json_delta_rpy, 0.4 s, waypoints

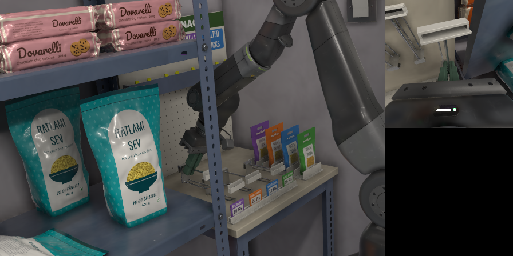R 558 234 99, 33 36 -87, -33 91 25, 4. Base. Camera -539 658 547, 89 -36 -27, -40 -91 -10

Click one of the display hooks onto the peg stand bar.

{"arm": {"position": {"x": 73.3, "y": 14.6, "z": 142.7}, "rotation": {"roll": 0.1, "pitch": -0.4, "yaw": 0.5}, "grip": 0.05}, "base": {"forward": -0.1, "left": 0.0, "turn_left": 0.0}}
